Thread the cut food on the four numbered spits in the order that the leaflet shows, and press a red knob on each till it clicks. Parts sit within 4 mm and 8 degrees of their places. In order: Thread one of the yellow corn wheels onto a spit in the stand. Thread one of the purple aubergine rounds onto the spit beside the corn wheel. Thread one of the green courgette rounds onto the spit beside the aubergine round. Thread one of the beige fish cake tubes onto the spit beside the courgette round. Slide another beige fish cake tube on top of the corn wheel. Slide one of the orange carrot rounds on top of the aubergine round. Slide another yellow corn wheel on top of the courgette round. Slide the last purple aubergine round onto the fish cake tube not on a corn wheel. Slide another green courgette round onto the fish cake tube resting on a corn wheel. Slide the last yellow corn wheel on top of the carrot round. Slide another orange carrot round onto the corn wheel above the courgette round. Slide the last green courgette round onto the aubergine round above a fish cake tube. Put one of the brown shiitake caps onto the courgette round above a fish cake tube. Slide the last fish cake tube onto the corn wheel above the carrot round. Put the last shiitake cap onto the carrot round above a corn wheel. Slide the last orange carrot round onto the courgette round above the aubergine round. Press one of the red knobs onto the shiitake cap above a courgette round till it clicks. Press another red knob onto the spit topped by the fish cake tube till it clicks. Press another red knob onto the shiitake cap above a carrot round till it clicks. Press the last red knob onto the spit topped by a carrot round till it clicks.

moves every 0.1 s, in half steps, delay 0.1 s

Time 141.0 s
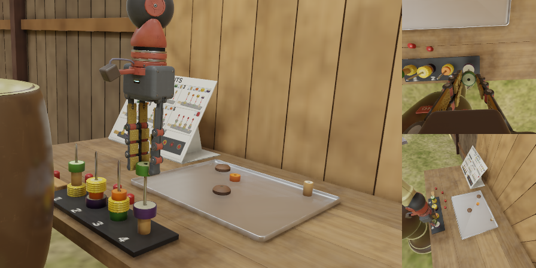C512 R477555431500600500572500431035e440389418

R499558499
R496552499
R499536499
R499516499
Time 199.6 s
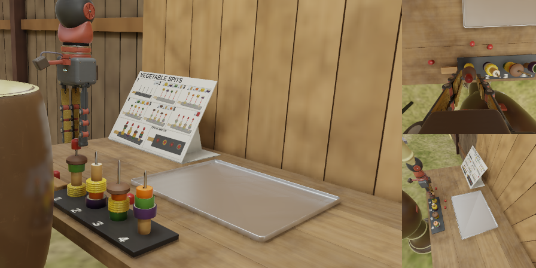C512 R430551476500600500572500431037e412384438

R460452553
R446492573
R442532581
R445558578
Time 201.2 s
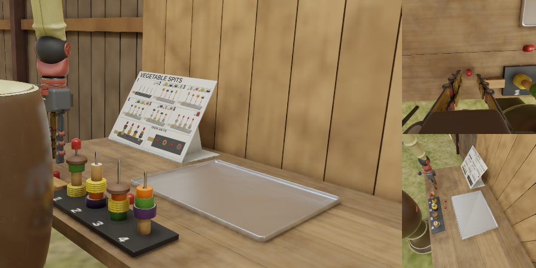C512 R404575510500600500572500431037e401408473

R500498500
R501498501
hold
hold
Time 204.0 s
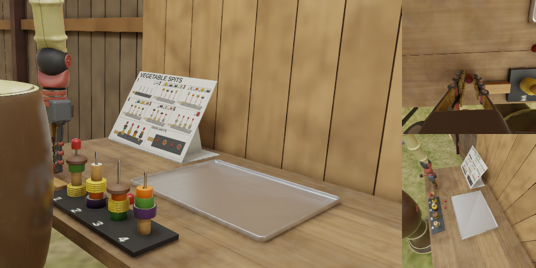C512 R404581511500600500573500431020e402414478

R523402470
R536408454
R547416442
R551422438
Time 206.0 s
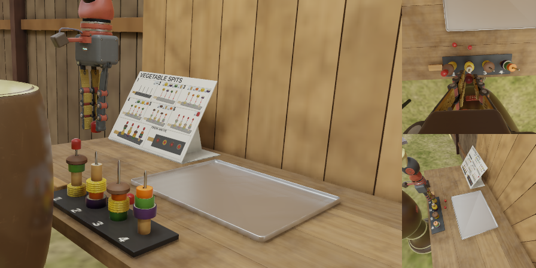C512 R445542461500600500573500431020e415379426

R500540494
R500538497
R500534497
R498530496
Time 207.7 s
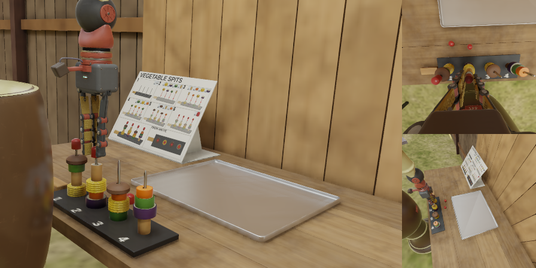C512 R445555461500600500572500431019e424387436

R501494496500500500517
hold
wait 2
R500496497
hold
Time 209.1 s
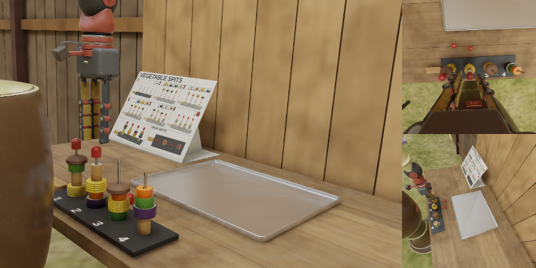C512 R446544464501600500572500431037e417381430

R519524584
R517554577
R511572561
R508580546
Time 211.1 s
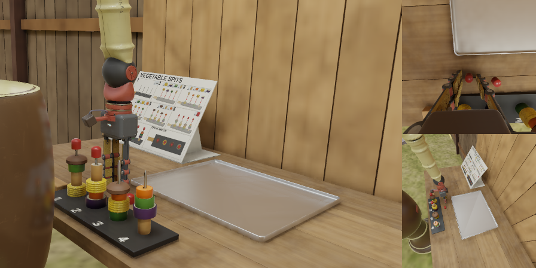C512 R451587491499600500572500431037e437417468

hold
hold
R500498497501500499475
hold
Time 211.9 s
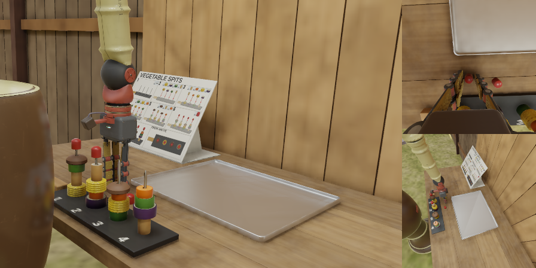C512 R451587491500600501572500431027e437417467

hold
hold
R500492497
R501476499
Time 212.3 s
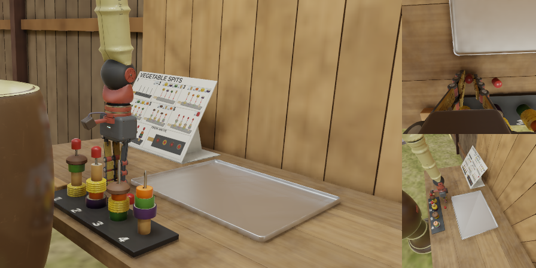C512 R451587491500600501572500431020e437417467

R501454499
R500428494
R501408487e472436451
R505400474
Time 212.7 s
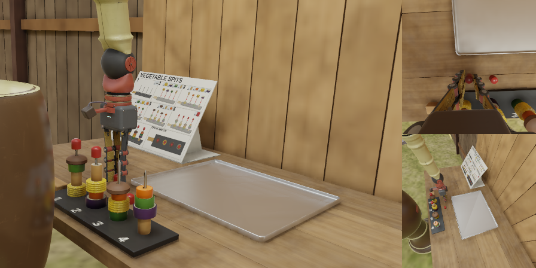C512 R451576491501600501572500431020e432405460

R508402460
R510406449
R513412440
R515422429
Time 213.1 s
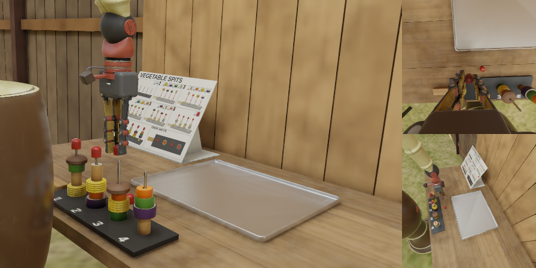C512 R453556482501600502573501431020e426390443

R518432418
R519450408
R520466401
R522482399
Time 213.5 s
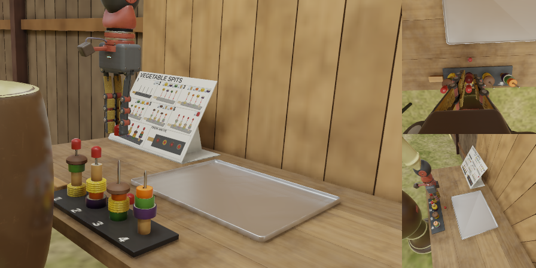C512 R457543465500600502572501431020e421381427

R520490406
R515494426
R510496449
R504496473
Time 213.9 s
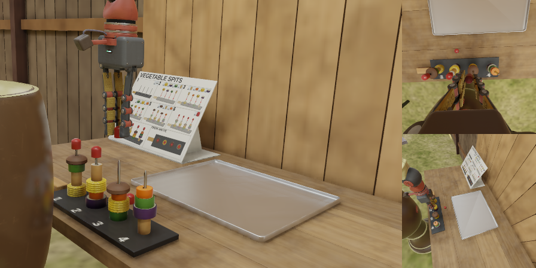C512 R461541448500600502572501431020e421379420

R501498490
hold
hold
R498516496
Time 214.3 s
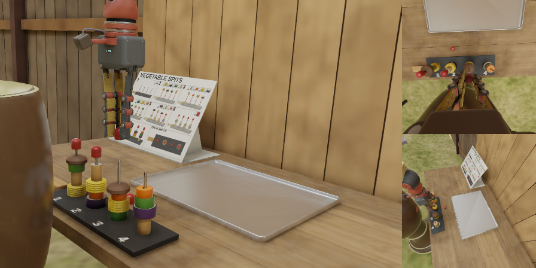C512 R461541446500600501572500431020e421379420

R498534496
R498544496
R500542497
R500536497
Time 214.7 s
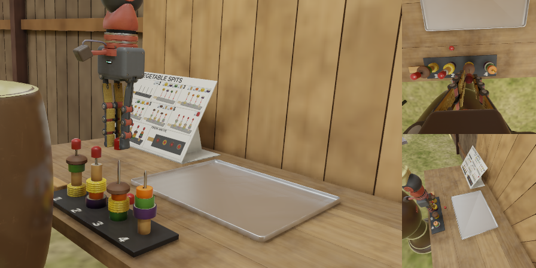C512 R461548446500600500572500431020e426383423

R497530497
R497524497
R497518497
R500510497
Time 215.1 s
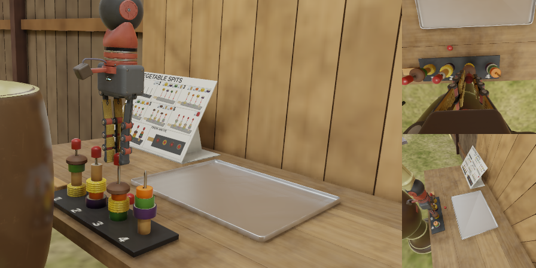C512 R461555446500600501572500431020e431388426

hold
hold
hold
R500500497
R500496497
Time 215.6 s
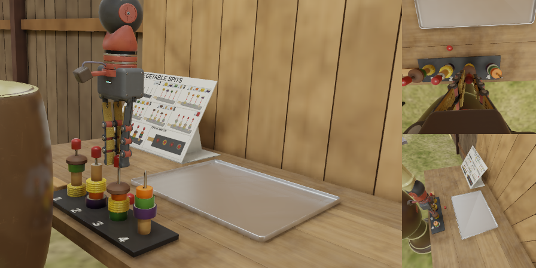C512 R461556446500600501572501431020e432388427

hold
hold
R500496497499498499517
hold
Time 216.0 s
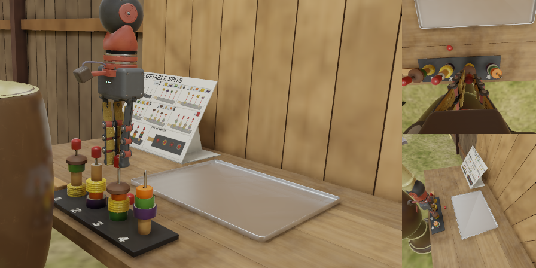C512 R461556446500600501573500431020e432388427

hold
hold
hold
hold
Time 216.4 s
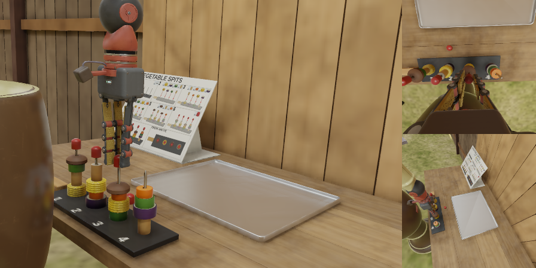C512 R461556446500600500573500432024e432388427

hold
hold
R499486499
R499468499
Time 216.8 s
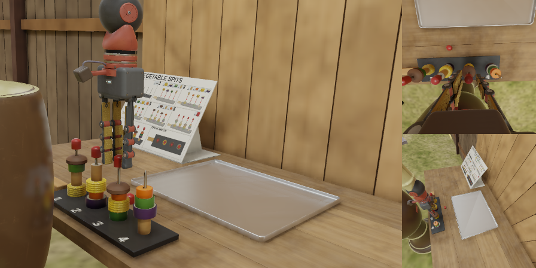C512 R461556446500600500573500432037e432388427

R499448507
R499434524
R501446548500506500500
R503480575500514503500
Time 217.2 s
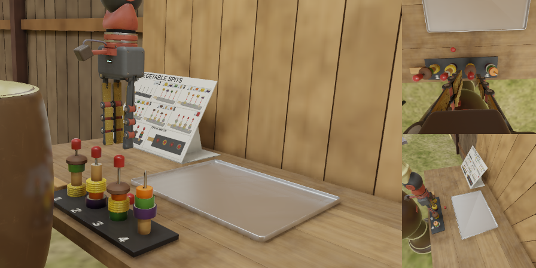C512 R461543451501600500572499430037e423381423

R503520586500520503500
R505550579500524500500
R503572561500528500500
R500586541501528501500
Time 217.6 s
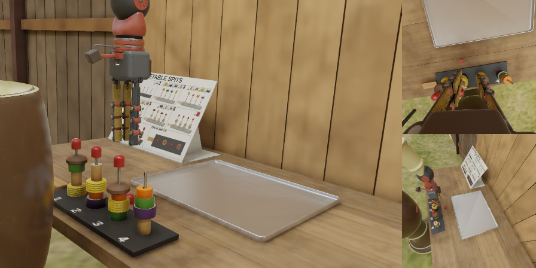C512 R462550466501600499561499421037e428386433

R498590526503526500500
R499586521503522500500
R499572518503516500500
R500554514
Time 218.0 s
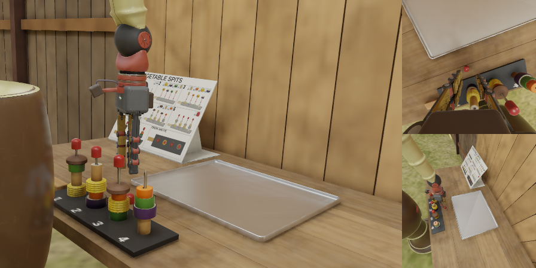C512 R462571474500600499546499411037e439402450

R499532507
hold
R500500497
hold
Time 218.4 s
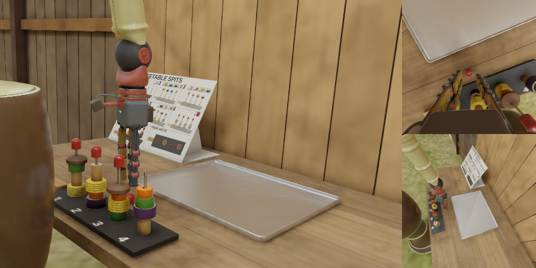C512 R462575475500600499545500411037e441406452

hold
hold
R500512497
R500526497
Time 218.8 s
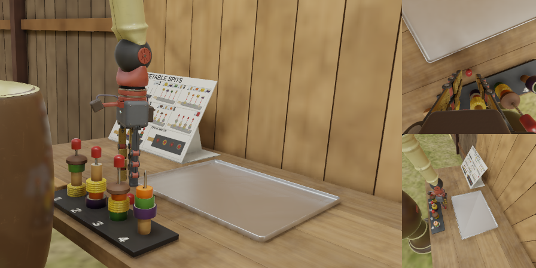C512 R462575475500600500545500411037e441406452

R500538497
R500542500501500499500
R499538499
R500526497
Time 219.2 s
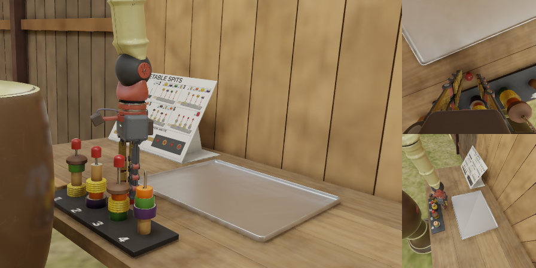C512 R462585475500600500545500411037e445415457

R500512497
hold
hold
hold
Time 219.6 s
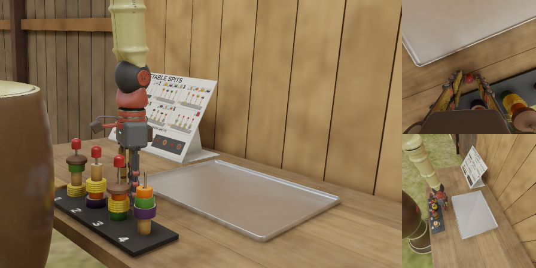C512 R462587475500600500545500411037e446416457

hold
R500496497500500500475
hold
hold
R500498497
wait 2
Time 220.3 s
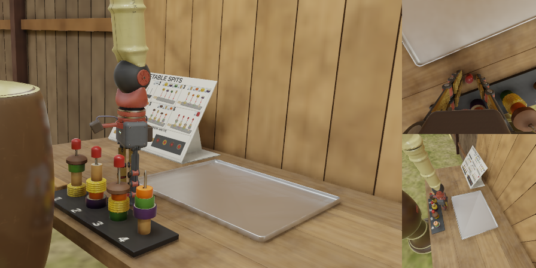C512 R462587475500600500545500411037e446416457

hold
hold
hold
hold
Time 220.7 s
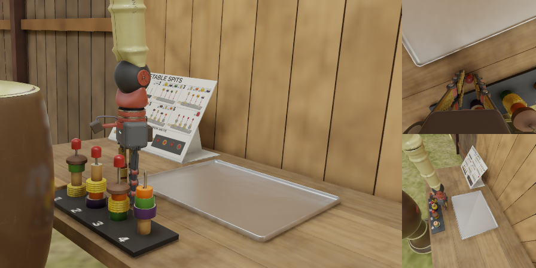C512 R462587475500600500545500411021e446416457

hold
hold
R500486497
R500466497
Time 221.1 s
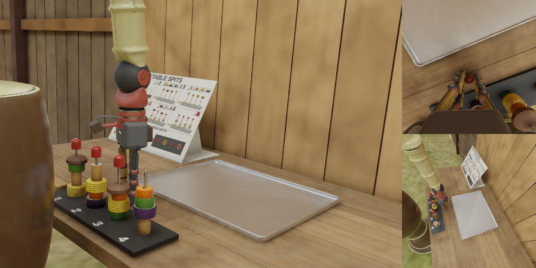C512 R462587475500600500545500411020e446416457

R500438497
R501414493
R505398486501498501500
R508396474500494503500
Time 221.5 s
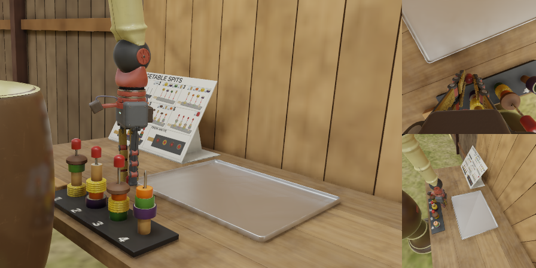C512 R462570474501600501546500411020e439402449

R513398463499488501500
R517402453499482501500
R521412440499478501500
R525426424497476500500
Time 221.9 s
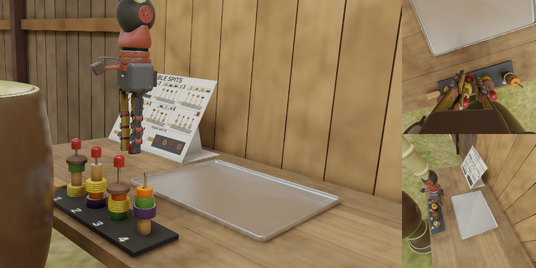C512 R465550464500600501556501417020e431387433

R529446412497476500500
R533468402497478500500
R533482399497480500500
R532490400497484500500
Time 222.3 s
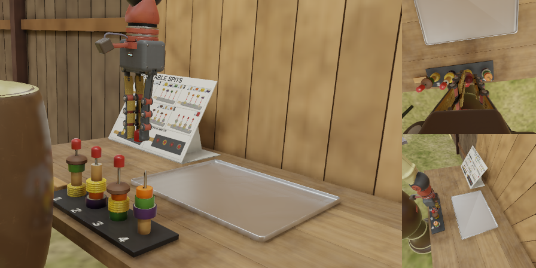C512 R471542448499600501567501426020e428382423

R526494415499488499500
R520496436
R510496460
hold
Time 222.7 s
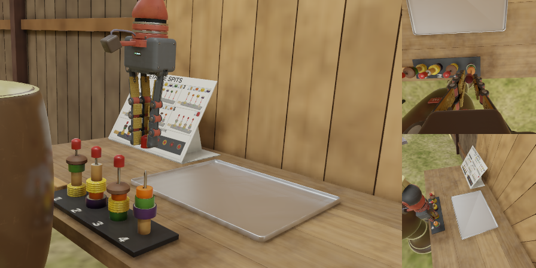C512 R477541431500600502572501431020e429381414

hold
hold
R499498499
R497500497
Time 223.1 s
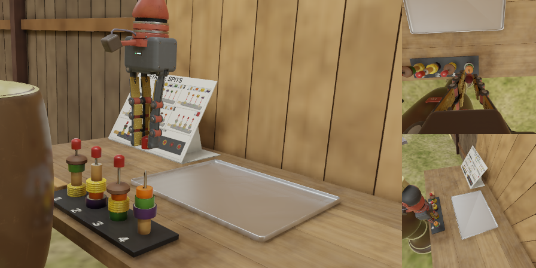C512 R477541431500600501573501431020e429381415

R497516497
R497532497
R497542497
R499540499
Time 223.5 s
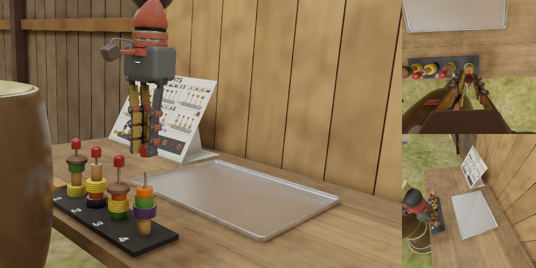C512 R477546431499600501572501431020e432383416

R497536497
R497530497
R496524499
R497518500
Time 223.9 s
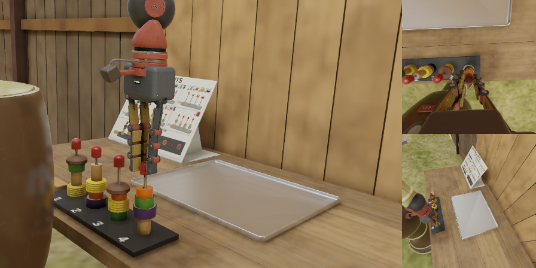C512 R477555431500600501572501431020e440389418

R499510499
hold
hold
R499500499
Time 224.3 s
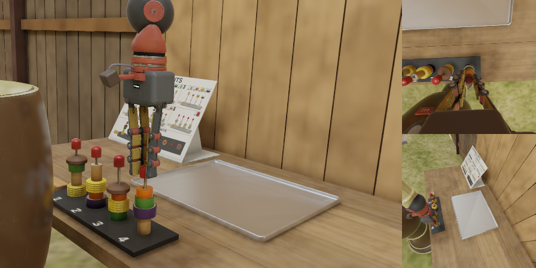C512 R477556431500600501572501431020e441389418

R499496499
hold
hold
R499496499499500499540
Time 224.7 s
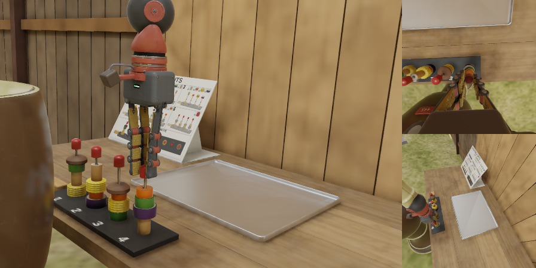C512 R477556431500600501572501431020e441389418

R499496499499500499540
R499496499500500500540
R499496499500500500540
R499496499500500500540
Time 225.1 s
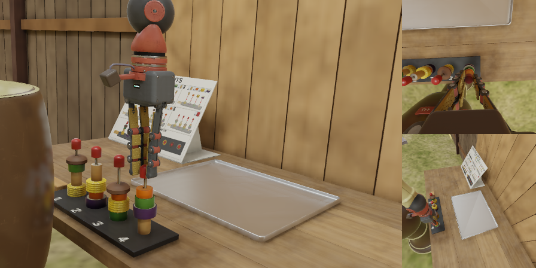C512 R477555431500600500572500431026e441389418

R497496497500500500540
R497498497500500500536
R499498499
hold
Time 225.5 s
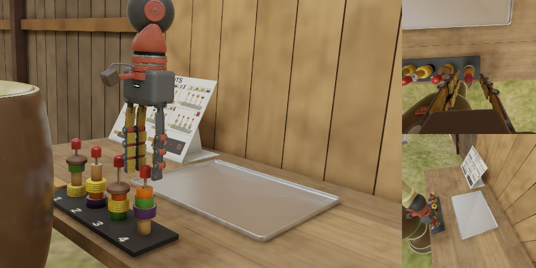C512 R477555431500600500572501431061e441389418

hold
hold
hold
R497488500
R497470500
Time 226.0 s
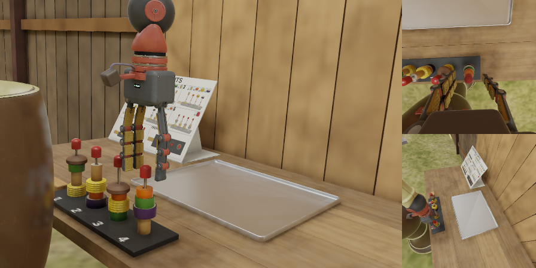C512 R477555431500600500572501431070e441389418

R499450499
R499432499
R496422499
R494420497
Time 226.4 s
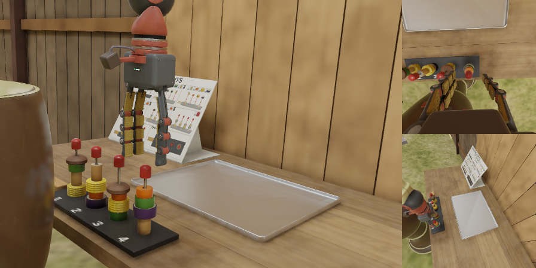C512 R477546431500600500572500431070e433383416

R486424495
R471432489
R463446487
R464466485
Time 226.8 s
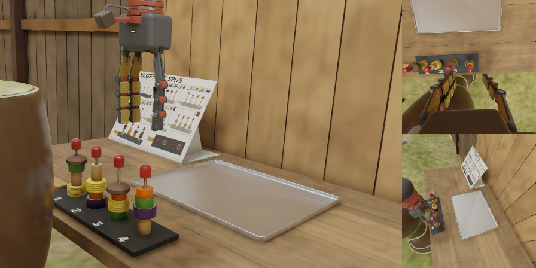C512 R474530430500600501572500431070e418375411

R474482489
R489492495
hold
hold
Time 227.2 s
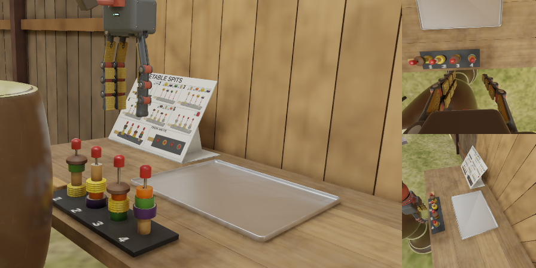C512 R468526428500600500572500431070e410373408

hold
hold
hold
R496496496
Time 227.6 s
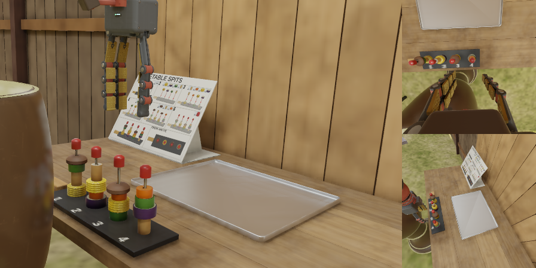C512 R468526428500600500572500431070e410373408

hold
hold
hold
hold
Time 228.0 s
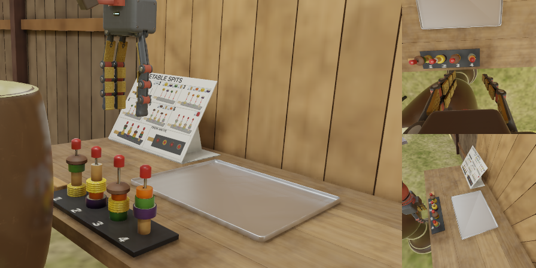C512 R468526427500600500572500431070e409373408

R499498499
hold
hold
hold
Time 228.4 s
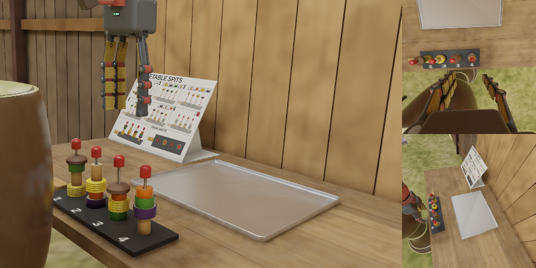C512 R468526427500600500572500431070e409373408

hold
hold
hold
hold
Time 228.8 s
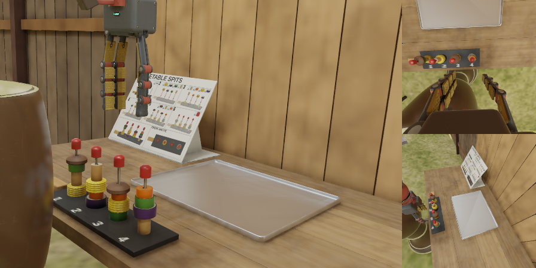C512 R468526427500600500572500431070e409373408

done
